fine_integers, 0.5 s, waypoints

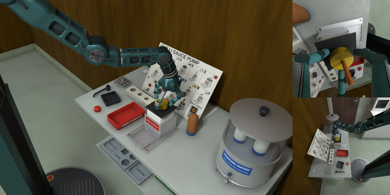R 586 -9 172, -25 5 -97, -95 18 26, 70, tips 0 -43 152, 37 21 152, -37 22 152. Base. Camera 310 -855 907, 18 76 -62, 97 -23 1
58579,-888,17221,18842,-22846,-3050,6975,0,-4335,15221,3723,2149,15194,-3740,2159,15220,0,0,0

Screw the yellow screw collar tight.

58507,-962,17240,18793,-22898,-3055,6061,0,-3835,15221,3323,1949,15194,-3340,1959,15220,-5,0,-1
